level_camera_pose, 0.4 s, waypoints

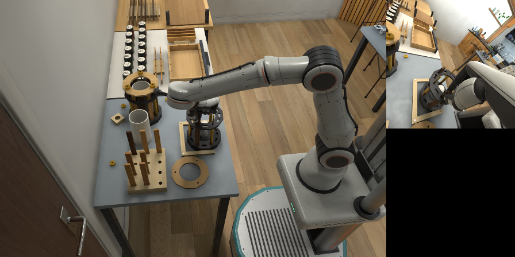R 22 917 817, 2 100 3, 53 -3 85, 0, tips 23 55 176, 23 80 178, 9 64 89, -15 61 79, -31 59 72. Base. Camera 1950, 0 77 64, 100 0 0
R505729454502600503553497585000t500500500i500500500m500500500r500500500l500500500 B500500500

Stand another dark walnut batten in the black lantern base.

R506726454502600504553496585000t501511497i502488496l501500500
